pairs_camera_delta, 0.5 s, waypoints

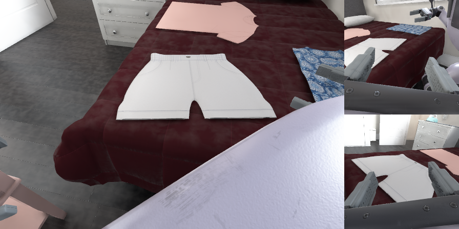R 303 -60 403, -68 -50 54, 67 -72 18, 94. L -244 85 257, 87 -32 38, 46 81 -37, 94. Camera 467, 0 -67 -74

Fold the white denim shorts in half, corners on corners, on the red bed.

R: position x=-75 y=-28 z=+38 rotation rx=+20.2 ry=+2.9 rz=-20.3 | L: position x=+0 y=+0 z=+0
